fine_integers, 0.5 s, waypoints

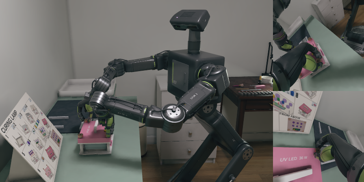R 581 -110 107, 1 0 -100, 66 -75 1, 19, tips 15 30 124, 23 63 124, 7 67 127, -10 43 56, -22 42 51. L 510 85 106, -1 0 -100, 42 91 0, 15, tips 13 -29 124, 22 -53 122, 7 -64 125, -10 -43 56, -22 -41 51. Base. Camera 782 1142 661, -34 -89 -31, -93 36 -2
58128,-11000,10671,29351,11027,69,1925,1542,3036,12403,2327,6263,12442,695,6660,12655,-996,4289,5592,-2178,4177,5062,51030,8502,10570,-6818,-30613,20,1517,1291,-2857,12402,2183,-5346,12213,692,-6402,12530,-980,-4300,5591,-2162,-4145,5117,0,0,0

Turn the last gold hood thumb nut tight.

58087,-10887,10597,29374,11045,38,3285,1536,2290,12411,2335,7077,12532,609,7156,12534,-985,4106,6382,-2141,3971,5668,51082,8451,10571,-6785,-30627,28,3266,1486,-2275,12401,2333,-6907,12507,600,-7051,12536,-968,-4048,6386,-2169,-3923,5636,5,2,0
